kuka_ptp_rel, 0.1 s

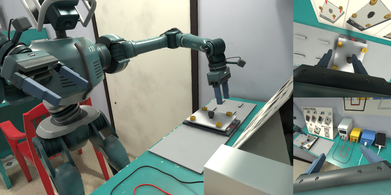R joints 55 62 -15 141 -101 87 33, 395 -195 1111, 70 40 -59, 52 -85 4, 110. L joints 103 61 -106 91 -90 76 30, 523 366 913, 18 1 -98, 0 -100 -1, 60. Torso joints 336. Base. Camera 809 -392 1234, -64 68 -35, 75 65 -10

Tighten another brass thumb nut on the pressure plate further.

R: PTP_REL {A1 -0.06, A2 0.05, A3 0.07, A4 0.02, A5 0.03, A6 -0.03, A7 -0.01}
L: PTP_REL {A1 1.20, A2 5.13, A3 0.73, A4 9.11, A5 -5.71, A6 -2.50, A7 4.73}
